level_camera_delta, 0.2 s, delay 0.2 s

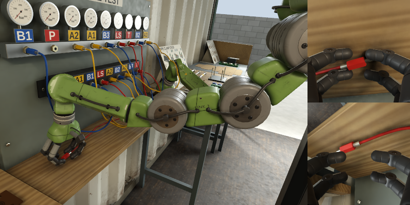R 63 410 1093, -26 87 41, -84 0 -54, 35, tips 18 -25 131, 18 25 131, -18 26 131, -18 -26 131. L -254 450 574, -7 100 5, -60 0 -80, 17, tips 18 17 130, 18 -17 130, -18 -16 130, -18 16 131. Base. Camera 452, 4 36 93, 100 -10 0

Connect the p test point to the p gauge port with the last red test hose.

R500500500500500500499t500500500i500500500m500500500r500501500 L534500469499535499501t500500500i500499500m500499500r500500500 B500500500
